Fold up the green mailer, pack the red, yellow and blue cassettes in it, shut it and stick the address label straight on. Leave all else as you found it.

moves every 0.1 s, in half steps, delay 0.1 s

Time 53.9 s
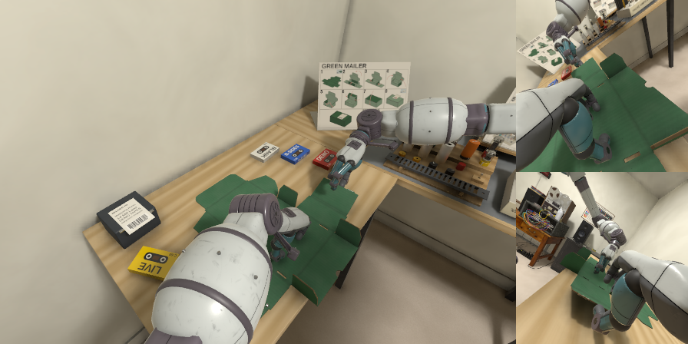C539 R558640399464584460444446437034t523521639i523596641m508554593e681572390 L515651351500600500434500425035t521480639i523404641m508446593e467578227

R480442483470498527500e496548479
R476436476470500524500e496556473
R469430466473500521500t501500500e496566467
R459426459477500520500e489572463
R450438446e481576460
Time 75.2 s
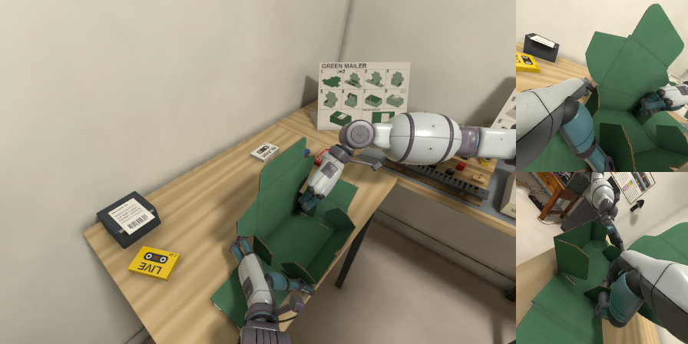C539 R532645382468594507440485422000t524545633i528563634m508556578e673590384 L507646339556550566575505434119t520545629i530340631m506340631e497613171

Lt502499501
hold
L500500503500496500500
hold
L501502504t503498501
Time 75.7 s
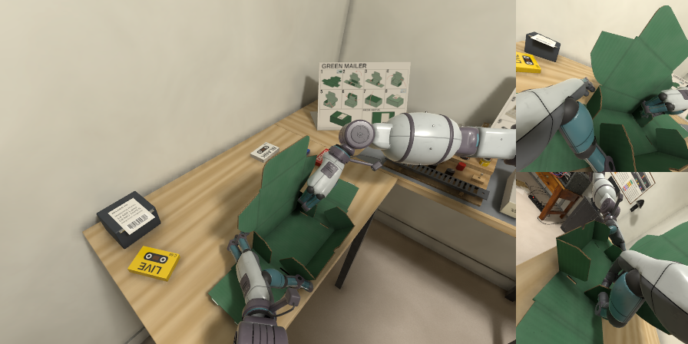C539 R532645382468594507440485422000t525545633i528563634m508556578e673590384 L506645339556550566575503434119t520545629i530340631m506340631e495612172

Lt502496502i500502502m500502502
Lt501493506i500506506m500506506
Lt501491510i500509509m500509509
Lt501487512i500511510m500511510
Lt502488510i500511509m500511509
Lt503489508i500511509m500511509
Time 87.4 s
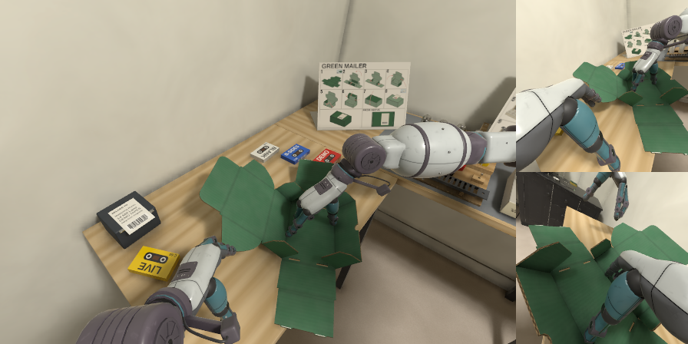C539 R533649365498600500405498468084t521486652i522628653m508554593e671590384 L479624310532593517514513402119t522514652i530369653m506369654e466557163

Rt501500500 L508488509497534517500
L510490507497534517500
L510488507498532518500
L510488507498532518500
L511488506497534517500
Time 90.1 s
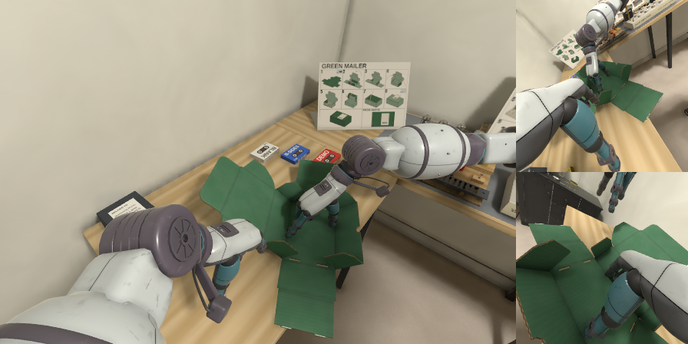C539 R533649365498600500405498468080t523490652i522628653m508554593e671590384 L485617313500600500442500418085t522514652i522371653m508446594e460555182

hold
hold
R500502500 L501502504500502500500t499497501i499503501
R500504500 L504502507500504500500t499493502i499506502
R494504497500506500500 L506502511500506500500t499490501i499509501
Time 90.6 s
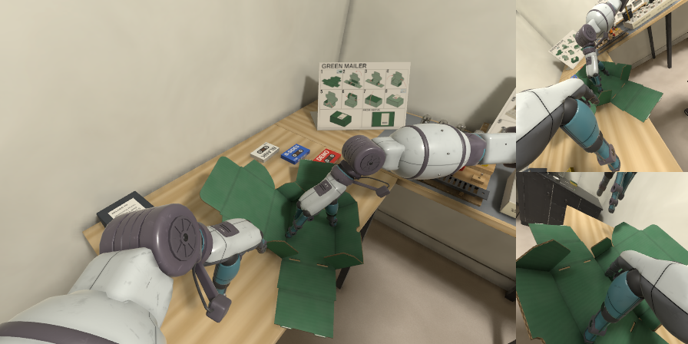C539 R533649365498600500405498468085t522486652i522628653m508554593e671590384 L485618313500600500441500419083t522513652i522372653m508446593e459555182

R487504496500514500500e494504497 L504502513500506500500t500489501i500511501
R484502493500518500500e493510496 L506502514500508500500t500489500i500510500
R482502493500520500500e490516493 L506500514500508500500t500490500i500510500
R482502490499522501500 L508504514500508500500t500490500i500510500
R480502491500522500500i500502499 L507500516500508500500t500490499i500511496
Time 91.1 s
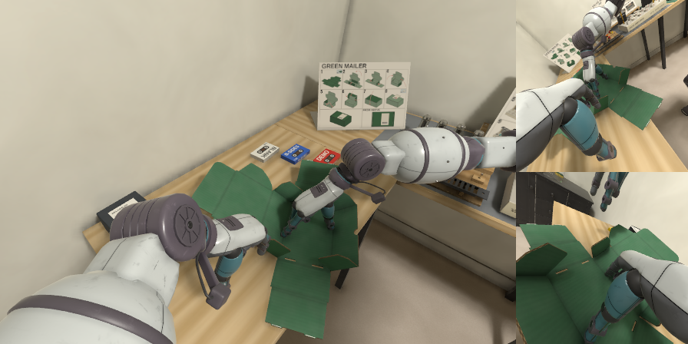C539 R530650363499600500402499482085t521486652i522628653m508554593e669592383 L487618317500600500436500423058t521496654i521389655m508446593e459556187

R480502491500522500500 L507502516500508500500t501491495i501511491
R482502493500522500500 L506502514500506500500t501490489i500506492
R482502493500522500500i500504498 L504502513500506500500t501492488i501504492
R482502493501520501500 L504502510500506500500t500500498i501502494
R482502490500520500500i499506498 L504502510t500500498i501502496
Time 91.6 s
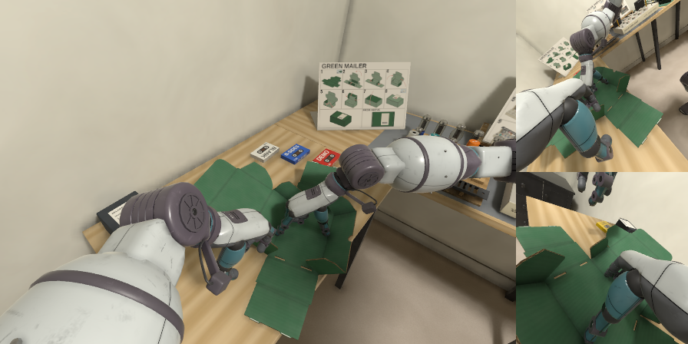C539 R525650361499600499400499501083t521486652i522626654m508554593e666598380 L488618320500600500431500427036t523481643i522402644m508446593e459558192

R482502490500522500500i499508497 L504502510500504500500t498499497
R480502491500522500500t502500500 Lt499497496
R480502491500522500500t503500500i500506498 L501500504500504500500t501498497
R482502493501520501500 L501500504
R484502493503518500500t503500500
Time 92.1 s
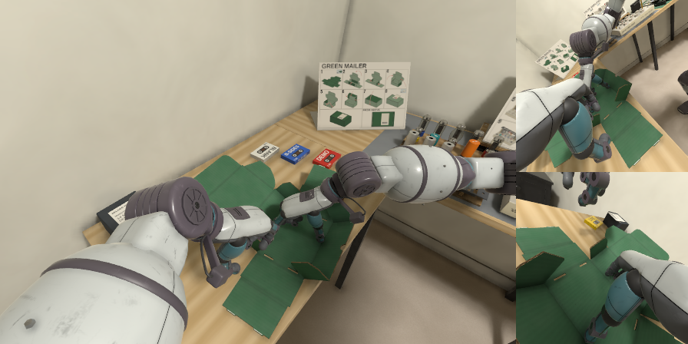C539 R520649359498600499402499520085t521487652i521631652m508554593e661605376 L489619322500600500429500430035t522480640i523404642m508446593e458558195

Ri500502499 L500500503
R496502499500504500500t503499500i500501500
Rt502499500i500499500
hold
R500502500i500498501
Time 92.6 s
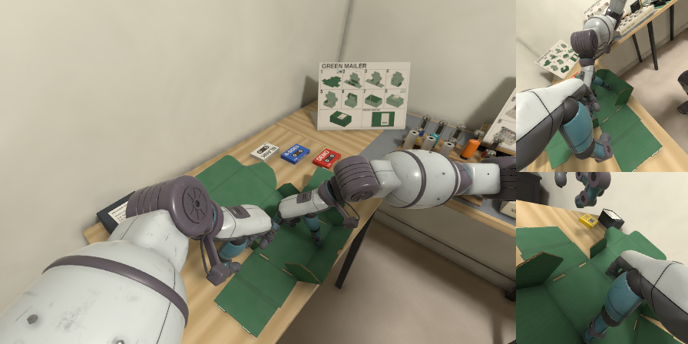C539 R519650358498600500403498526086t523486652i522631652m508554593e658608373 L489619322500600500429500430034t523480640i523404642m508446593e458559196

Rt500499500
hold
Rt499505502
R503482500t499509501i500496501
R507454499t499511501i500493502
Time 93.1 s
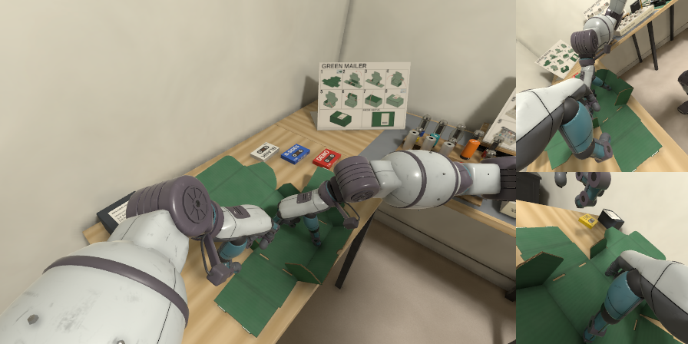C539 R519649358498600500403498526084t523488652i522630653m508554593e658608373 L489619322500600500429500430034t523480640i523404642m508446593e458559196

R510438507500490500500t499512501i500490502 L500500500
R513442518499478501500t499509500i500489501
R511456531499468504500i500489500 L520502514500498500500e498496516
R510470538499464504500i500489499 L544500536500494500500e497498534
R510480541499462504500t500500498i500490500 L567500554499490501500e497504554
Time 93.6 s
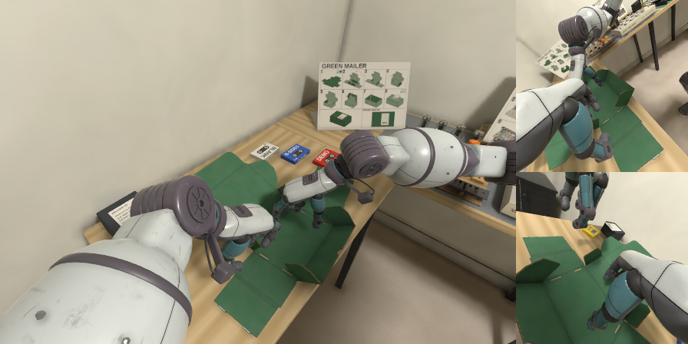C539 R521636362496600500400496509060t522503654i522613655m508554593e661600380 L491619324500600500430500429034t523480640i523404642m508446593e458558197

R510484541496460504500t500504499i500490495 L582500566500486500500e501510566
R508482542496460504500t500508500i501489490 L587506571500486500500e504512575
R508480542497462506500t500509499i502490485 L584516571501486499500e508518579
R508482540497462506500t501510493i503491485 L569546564500490500500
R510482541499460504500t502512485i501497492 L546574556503494500500
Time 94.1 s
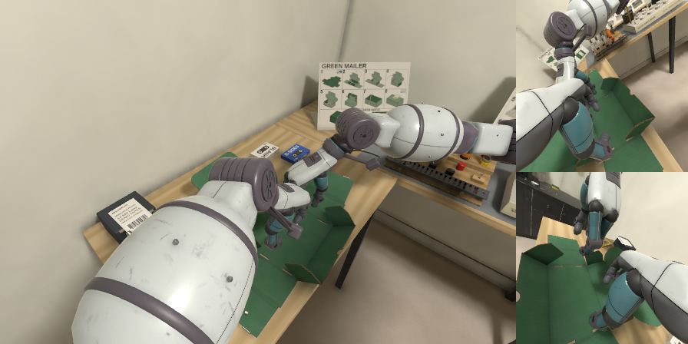C539 R523631373493600496404492475043t522511653i523595642m508554593e665589386 L512622341500600499439500421034t523480640i523404642m508446593e459561215

R507482541499460504500t502511482i501497496 L525592548503496500500
R505486540497462503500t501504490 L514600540e525550537
R503494537497462503500t500504493 L507590524e521540524
R500500537499462504500t500502500i501497498m500500499 L503574511
R495514535499462504500t500499501i500500499m501500500 L499558501
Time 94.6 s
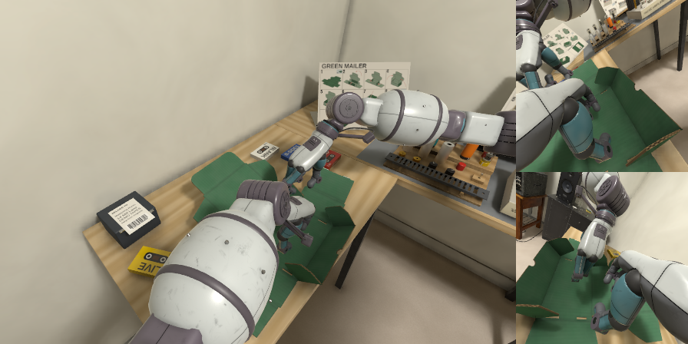C539 R525628383491599492419488443028t524524635i525591635m508554593e661585389 L518644352500600500440500420034t523480640i523404642m508446593e465572227

R490522532499462504500t500501499 L499540499
R488524528499466501500t500502500i500498500m500500499 L497528500
R491522523499472501500t500506499i500494499m500499496 L500528500
R494514514500482500500t500498500i500501501m500500499 L500520500
R499508507t500499498m500500501 L501520499
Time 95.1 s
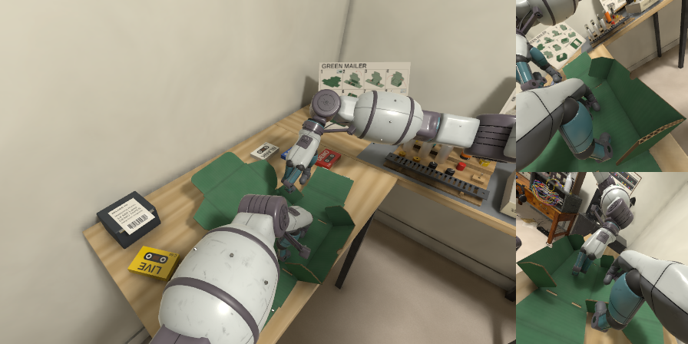C539 R523633389490599487440483422023t524527635i525587634m509554591e648587389 L518652352500600500440500420034t523479639i523403641m508446593e467577227

Lt500501501
Lt500501501
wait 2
R499500504
R497500506
R497500506 Lt499501502
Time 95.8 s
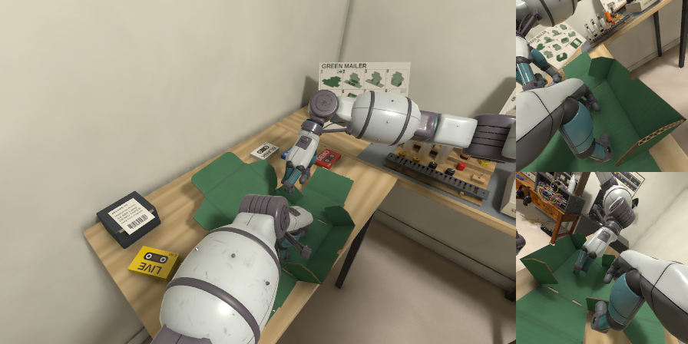C539 R523633390491599487441484421027t524525633i525591635m509554592e647588389 L518652352499600500441500419035t523480639i523404641m508446593e467577227

hold
hold
R477516517500498500500t500502500i500497500 L499520499i500500501
R460530528t500505500i500495500
R462536524500498500500i500495500
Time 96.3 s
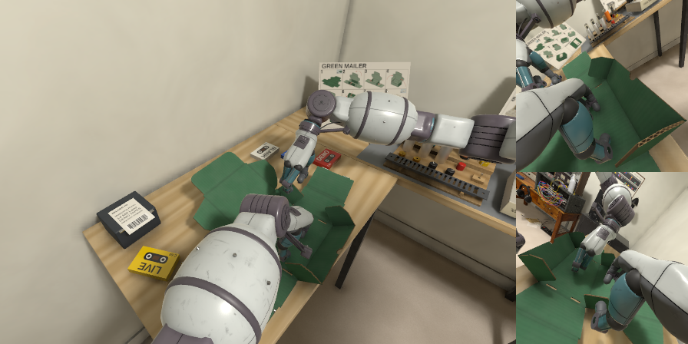C539 R521635392491599487441484421026t524526633i525590635m509554592e645588389 L518652352499600500441500419035t523481639i523404641m508446593e467577228

R477530514t500504500i500495500
R487524507t500503500i500495500
R491518506i500495500
R493512504t500502500i500495500 Lt500500502
R494508503t500503500i501495500
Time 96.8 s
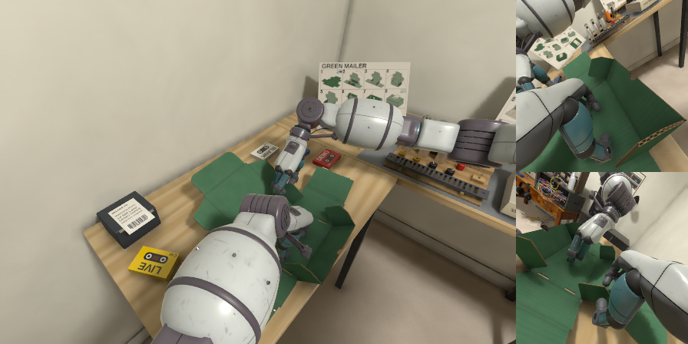C539 R516641394491599487442484420016t524532633i526582635m509554592e637590387 L518651352499600500441500420035t523481639i523404641m508446593e467577228

R496506501t500503500i501495500
Rt500504500i501495500
Rt500504500i500495500
Ri500495500 Li500499501
Rt500503500i500495500
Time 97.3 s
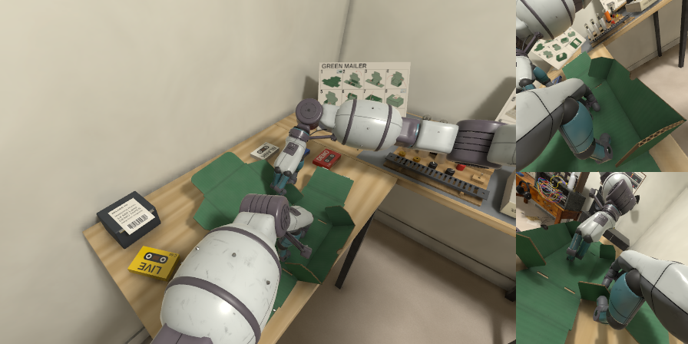C539 R515642394491599487442484420007t524537634i527574636m509554592e636591387 L518651352499600500441500420035t523480640i523404641m508446593e467577228

Rt500503500i501495500
Rt500504500i501495500
Rt500505500i501495500
Rt500505500i500496500
R500500500t500505500 Lt500499501
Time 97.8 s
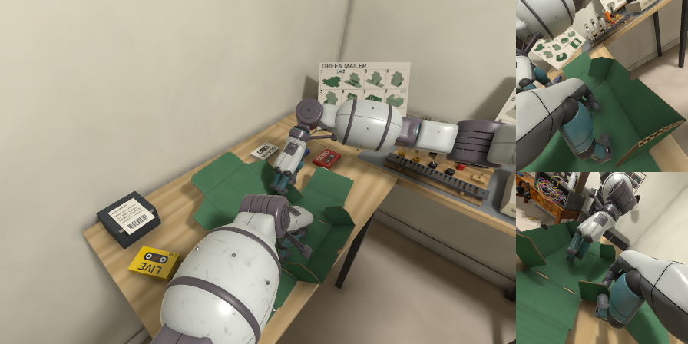C539 R515642394491599487442484420000t524542634i528567636m509554592e636591387 L518651352499600500441500420035t523480640i523404641m508446593e467577228

R509496494504500504500t500505500e525496506
R520492486506500509500t500502498i500497498e548496506
R528490480507500510500t501506496i502492496m500500497 Li499499501
R531492478506500511500t502511493i503488492m500499496 Li499499501
R530498479507500513500t503513493i503488492
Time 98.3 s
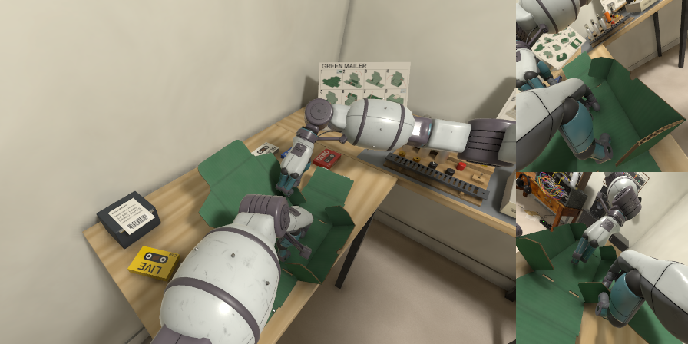C539 R520640391485599492443485419000t524545633i528564635m509554591e644590388 L518651352499600500440500420035t523480639i523404641m508446593e467577227

R528502478507500513500t503515493i503488492m500500496 Lt500499501
R528506478508500511500m500500496
R528510478510498513500m500500496
R524514479508498514500m500500496 Lt499498501
R519516482506498511500
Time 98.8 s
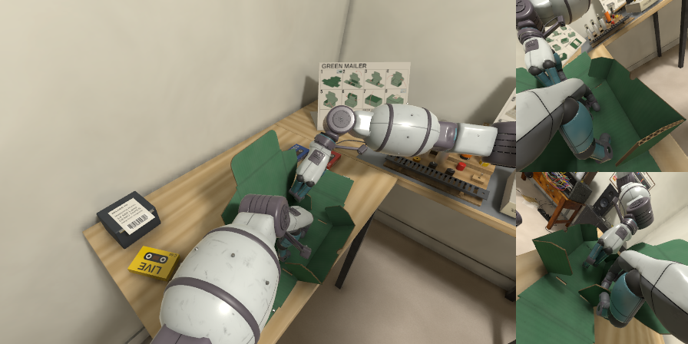C539 R527641387474596501444486418000t522545633i528564635m509554585e660591386 L518651352499600500440500420035t523480639i523404641m508446593e467577227

R513514487506500509500i503487492m500500496
R507512490504500507500
R504510493 Lt498498501i499498501
Rm500501498
hold
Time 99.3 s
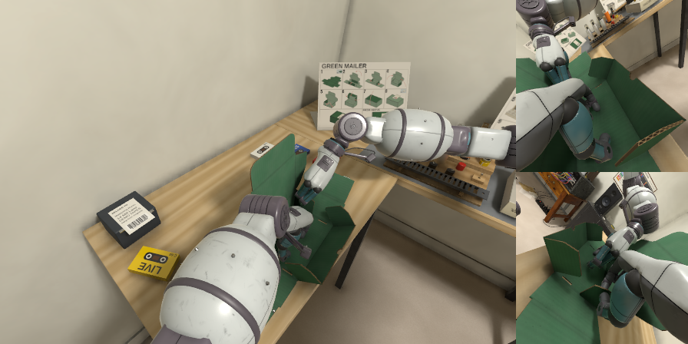C539 R529642385467594505445485418000t521545633i528563636m509554580e668591384 L518651352500600500441500420035t523480639i523404641m508446593e467577227

hold
R506512494 L500492494t498498501
R509514494 L504462487e487478487
L504430484501496496500e483466477
R504510501 L503416483503490492500t501501499i500501499e483466466
L499430482504480484500t502502499e488482453
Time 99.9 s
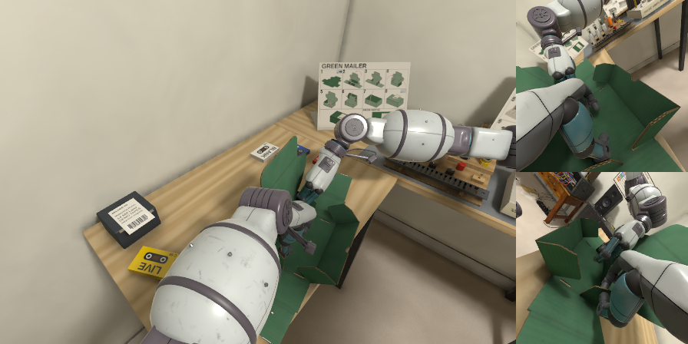C539 R530643384467594505445485418000t522546632i528563636m509555579e669591384 L519642349501600501442501418034t521478640i523402642m508446593e465574225

L494448483506474480500e492496443
Rt506513494m500501499 L492458483509470477500t501501500i500501500e496504439
L490460484509470477500
L493462484509470477500
L493464484509472477500
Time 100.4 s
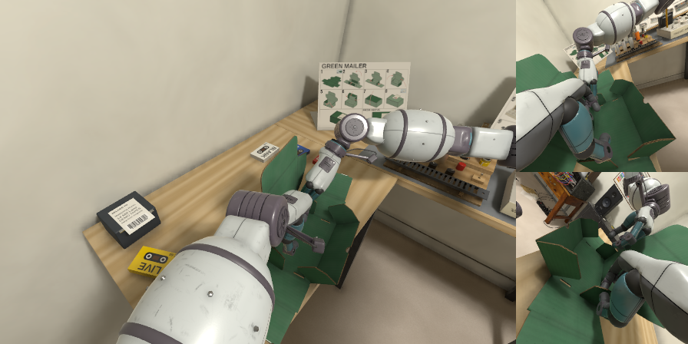C539 R530643384467594505445485418000t522546632i528563636m509556578e669591384 L518628345517598510465516408035t523480640i523404642m508446593e462572211

L490466482509472477500
L487474479509470477500
L486482474509470477500
L485490470509470477500
L479496464509470477500
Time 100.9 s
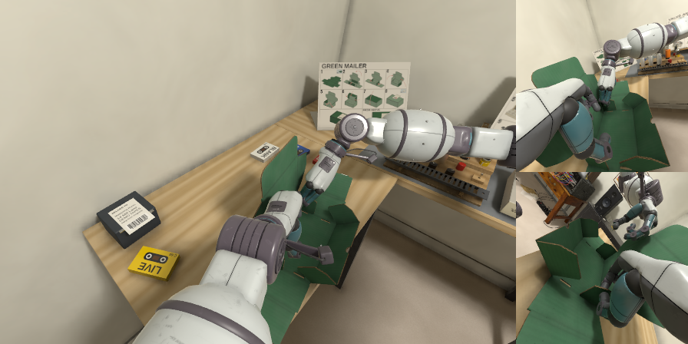C539 R530643384467594505445485418000t522546632i528563636m509556578e669591384 L516620340532592524495527404035t523480640i523404642m508446593e464575195

L476504462507470479500e522518422
L475508460507470479500e526520424
L476510462509470477500e532526424
L478510460509470477500
L476510462510470479500
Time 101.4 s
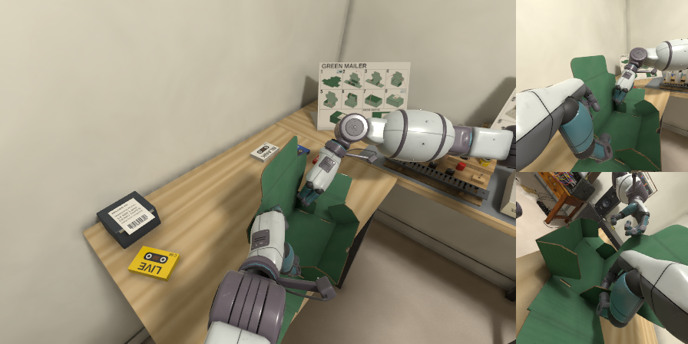C539 R530643384467594505445485418000t522546632i528563636m509556578e669591384 L510620331540582541527532409035t523480640i523404642m508446593e470580175

L478510463510470479500
L480514466507470479500
L483520472507470479500
L486528477507470479500
L492536483509470477500
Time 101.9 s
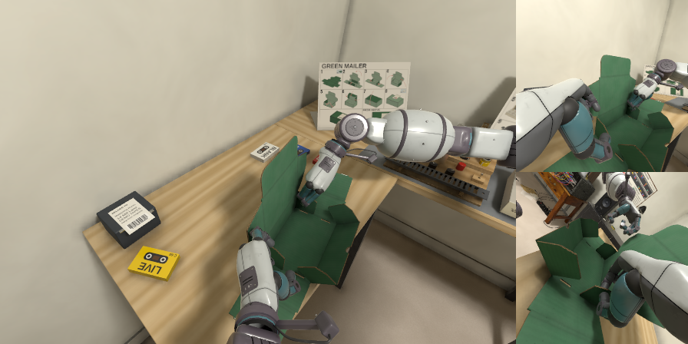C539 R530643384467594505445485418000t522546632i528563636m509556578e669591384 L505623322542570558556530423035t523480640i523404642m508446593e484592158

L496540490510468479500
L499546496509468480500
L501550501507468479500e623600497
L503550503507468479500e630594504
L501550501509468480500
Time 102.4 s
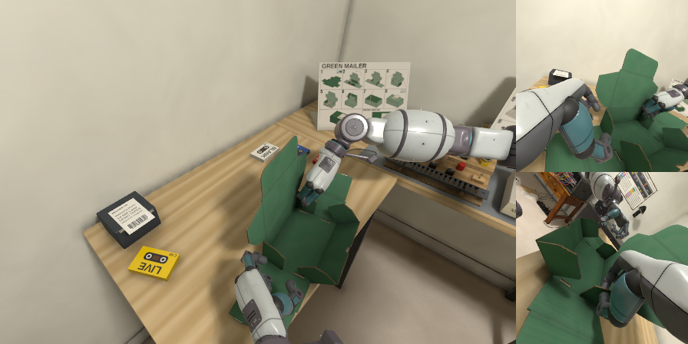C539 R530643384467594505445485418000t522546632i528563636m509556578e669591384 L504633321537557573579522443035t523480640i523404642m508446593e510614152

L503544500506472483500
Rt507513495i503487491 L504534501506480486500
L501520504503488492500
L500510503
hold
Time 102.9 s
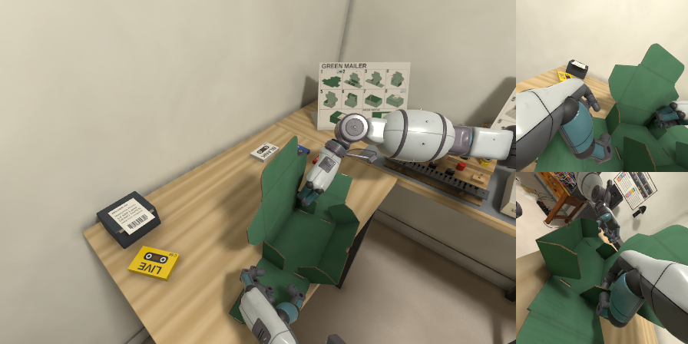C539 R530643384467594505445485418000t523546633i528563636m509556578e669591384 L504640321530549582590514459035t523480640i523404642m508446593e536629154

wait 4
L500502503
hold
hold
hold
Lt500502501i500497500m500500501
Lt501515508i500481502m500497513
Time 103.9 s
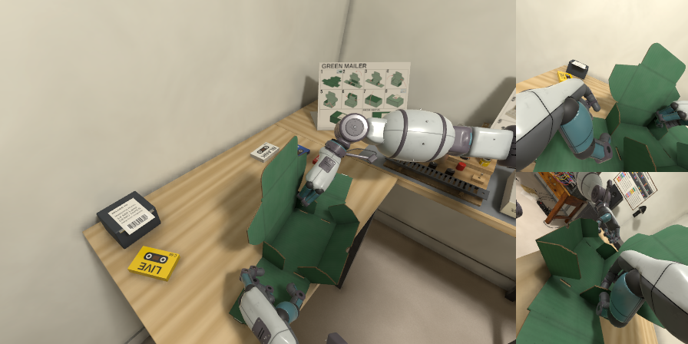C539 R530643384467594505445485418000t523546633i528563636m509556578e669591384 L504641322529549582590514459035t523480640i523404642m508446593e537630154

Lt501538508i502462499m498468539
Lt499554496i505453495m497427543
Lt498547485i507463491m498404525
Lt497529483i505473489m500424501
Lt499511490i503485492
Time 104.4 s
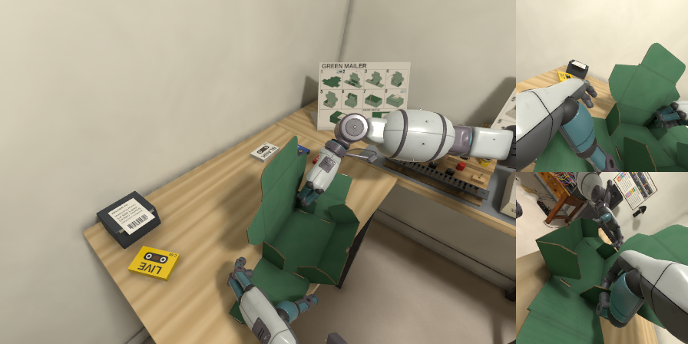C539 R530643384467594505445485418000t523546633i528563636m509556578e669591384 L504641322529549582590514459119t522538638i528352637m505365640e537630154

Lt500504495m500486494
hold
L517512514t500501498
L546530541499502499500
L559540563499508496500
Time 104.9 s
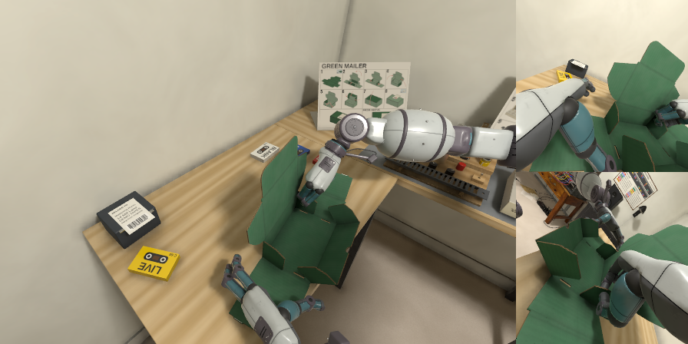C539 R530643384467594505445485418000t523546633i528563636m509556578e669591384 L507642323530549582590514459119t522544630i530341631m506340632e538631155

L546536570499512496500e480518556
L526526564499514499500
L518514552500514500500
Rt508513495 L510502538499512499500
L497492523496506496500
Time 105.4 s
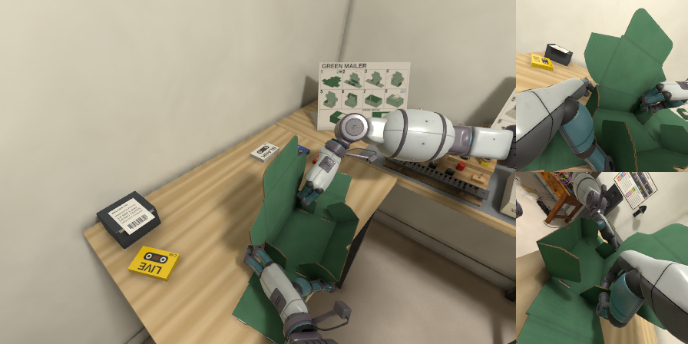C539 R530643385467594505445485418000t523545633i528563635m509556578e669591384 L517649338540549578585512449119t521545629i530341631m506340632e534635168

L487486515494498491500t501499501
L486482514494494489500
L491486511494494491500
L494492508t503499501
L497498506499496499500t504499501
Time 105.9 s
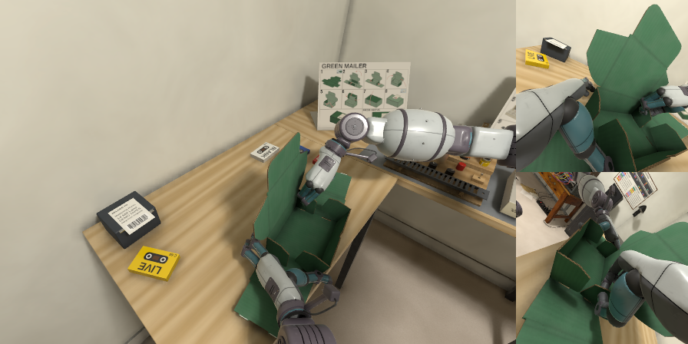C539 R531643385467594505445485418000t526545634i528563635m509556578e669591384 L515646341543550575585503448119t519545629i530341631m506340632e526633172

hold
hold
Lt502495503i500503503m500503503
Lt502492508i500507507m500507507
Lt502489510i500510509m500510509
Lt502487512i500511510m500511510
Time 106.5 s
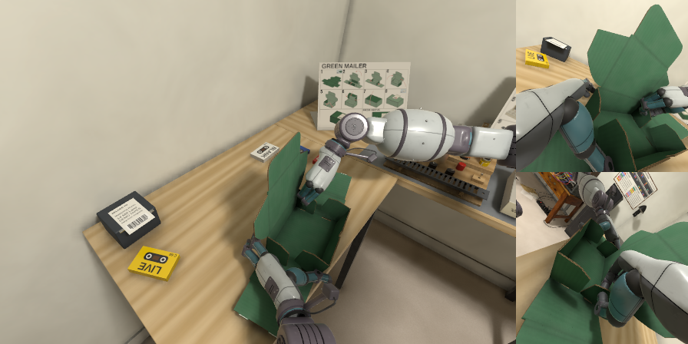C539 R531643385467594505445485418000t526544634i528563635m509556578e669591384 L515646341544550575585503448119t518545630i530345635m506344636e526633172

Li500511509m500511509
Lt504489508i500511508m500511508
Lt505494505i500512508m500512508
Lt505497500i500512507m500512507
Lt504495503i500503502m500500499
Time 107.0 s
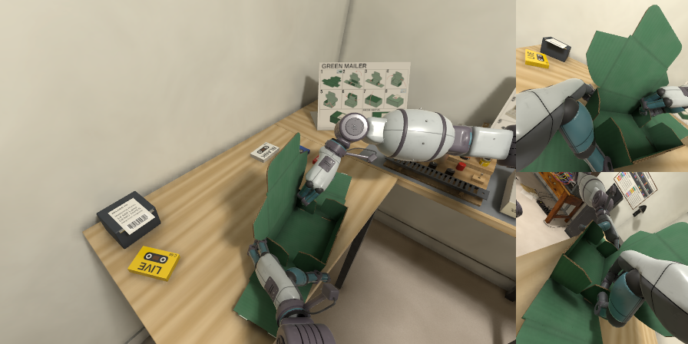C539 R531643385467594505445485418000t526544634i528563635m509556578e669591384 L515646341544550575585503448119t518540636i530360648m506362650e525633172

Lt503493504i500500499
Lt503490507i500498498
Lm500498499
hold
Lt503494503i500501500
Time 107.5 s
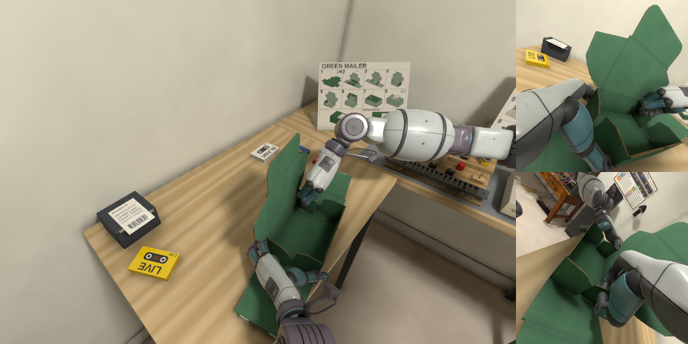C539 R531643385467594505445485418000t526544634i528563635m509556578e669591384 L515646341544550575586503448119t518538637i530361648m506360648e526633172

Lt503495503
hold
Lt504495504
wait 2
Rt504514494 Lt502499500i500502501
hold
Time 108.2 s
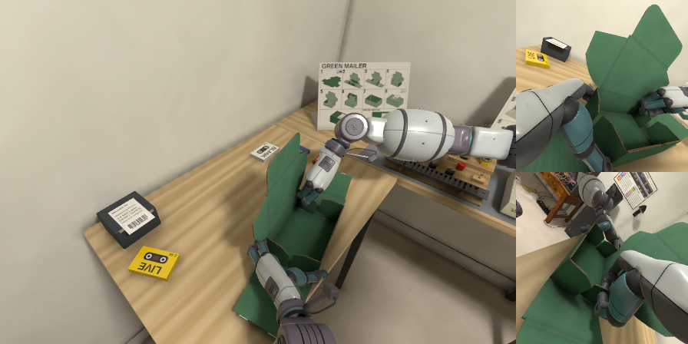C539 R531643385467594505445485418000t526544634i528563635m509556578e669591384 L515646341544550575586503448119t519532641i530361647m506360648e526633172

Li500503501
Li500504501m500501500
Lt501503498i500505502
hold
Li500505502m500501500
Lt501503498i501507502
Li501508503m500502501
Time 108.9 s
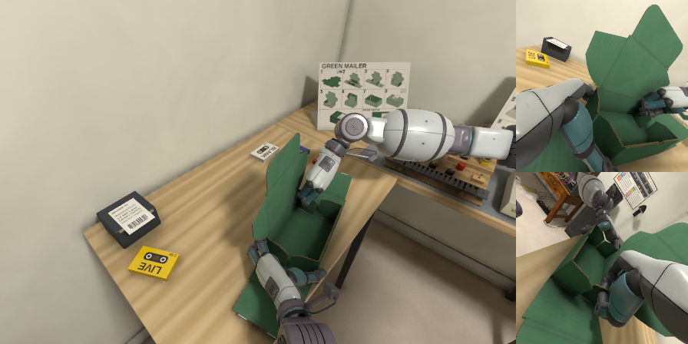C539 R531643385467594505445485418000t526544634i528563635m509556578e669591384 L515646341543550575586503449119t519528642i530362648m506361648e526633173

Lt501503499i500508503
hold
Lt500502499i500509503m500501500
Lt500499501m500501500
hold
Lt501497501i500508503m500501500
Lt501497502i500504502
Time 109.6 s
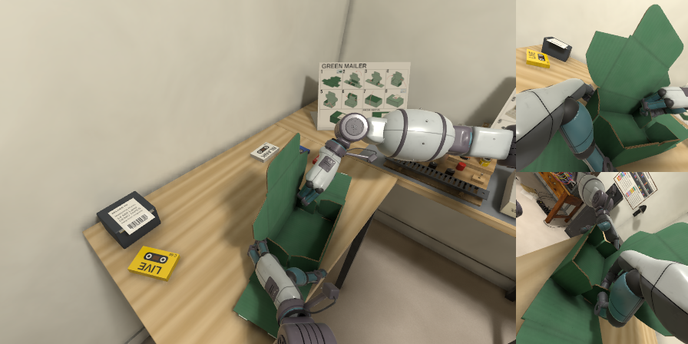C539 R531643385467594505445485418000t526544634i528563635m509556578e669591384 L515646341543550575586502449119t518530642i530366649m506363649e526633173

Lt501500500i500501500m500499500
Lt500502499i500501500
Lt498502498i500500499m500498499
Lt500502499
Lt501502499i500499499m500498498
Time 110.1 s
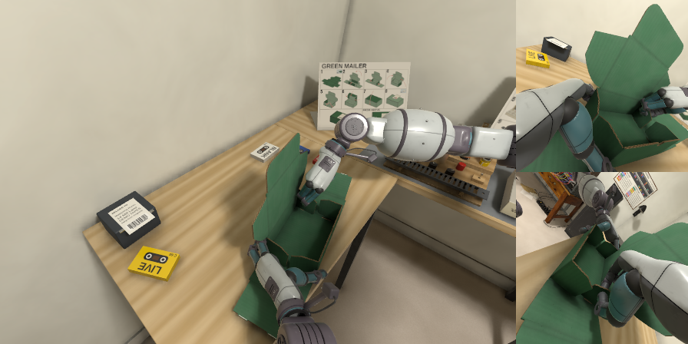C539 R531643385467594505445485418000t526544634i528563635m509556578e669591384 L515646341543550575586502449119t516531641i530364648m506362648e526633173

Lt503502499
hold
Rt503514494 Li501500500
Lt503500500
Lt504502499
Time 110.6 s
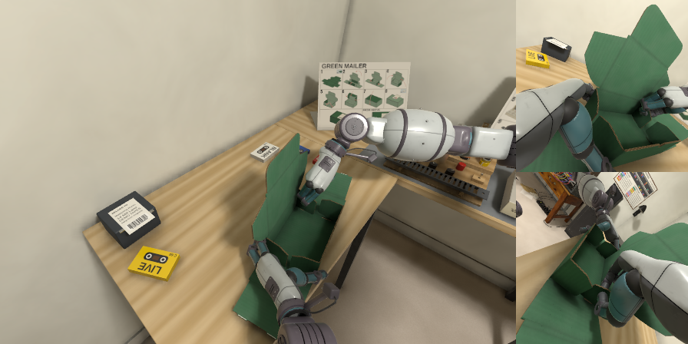C539 R531643385467594505445485418000t526544634i528563635m509556578e669591384 L515646341543550575586503449119t517532641i530362647m506361647e526633173

hold
Li500501501
Lt505501500i499493497m500497500
Lt504501500m500500503
Lm500504505
Lm500509506
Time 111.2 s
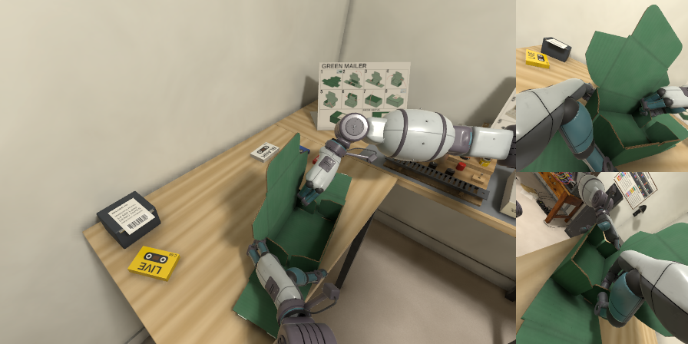C539 R531643385467594505445485418000t526544634i528563635m509556578e669591384 L515646341543550575586503448119t519531641i530357645m506359647e526633172

Lt503497502i500501501m500500499
Lt503489505i500507503m500500498
Lt503481508i500512505m500501498
Lt503481507i500512504m500505500
Lt503480507i500511505m500506502
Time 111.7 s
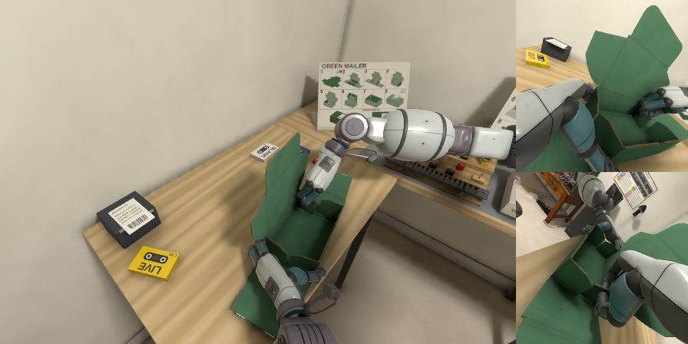C539 R531643385467594505445485418000t526544634i528563635m509556578e669591384 L515646341543550575586503448119t519526644i530360646m506364649e526633173

Li500510504m500505502
hold
hold
Li499511504
hold
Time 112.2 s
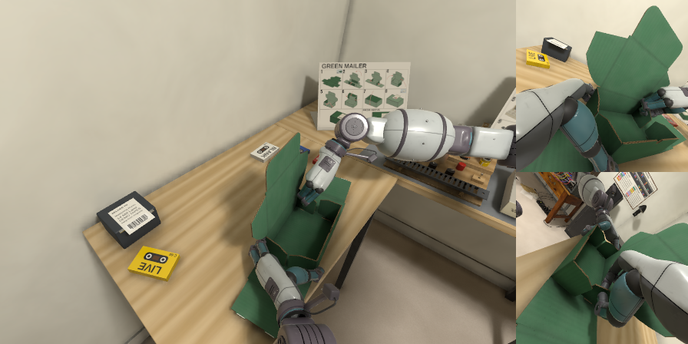C539 R531643385467594505445485418000t525544634i528563635m509556578e669591384 L515646341543550575586503449119t518522646i530361647m506366651e526633172

hold
hold
hold
hold
hold
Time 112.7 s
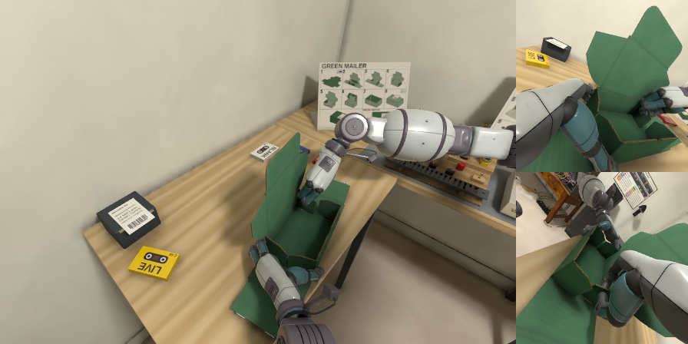C539 R531643385467594505445485418000t525544634i528563635m509556578e669591384 L515646341544550575585503448119t518521647i530361647m506366651e526633172

Rt502510496i502492495 L500502506t504485504m500505501
Rt500502499i500498499 L499504504501496499500
R500502494t500499500i499500500 L499506504503496497500
R501492496i499501500 L499508504
R506474497t501500500i500501500 L499506504501496499500
